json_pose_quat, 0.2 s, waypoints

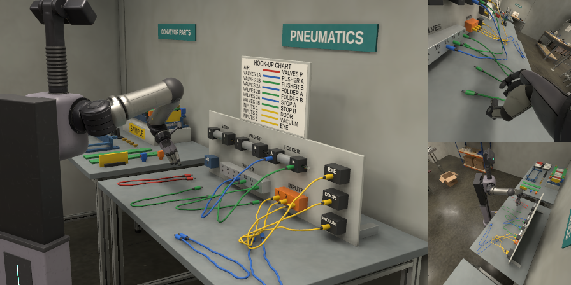R 464 -204 952, 28 -31 -91, -75 -66 0, 15, tips 14 20 91, 14 59 91, 5 36 63, -8 34 55. Base. Camera -1106 -1274 1488, 84 49 -23, 50 -86 1
{"arm": {"position": [0.464, -0.204, 0.952], "rotation": [0.087, 0.890, -0.402, 0.196], "gripper": 0.015, "thumb": [0.014, 0.020, 0.091], "index": [0.014, 0.059, 0.091], "middle": [0.005, 0.036, 0.063], "ring": [-0.008, 0.034, 0.055]}, "base": [0.000, 0.000, 0.000]}

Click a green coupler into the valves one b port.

{"arm": {"position": [0.460, -0.219, 0.950], "rotation": [0.087, 0.893, -0.393, 0.200], "thumb": [0.014, 0.019, 0.090], "ring": [-0.009, 0.034, 0.055]}}
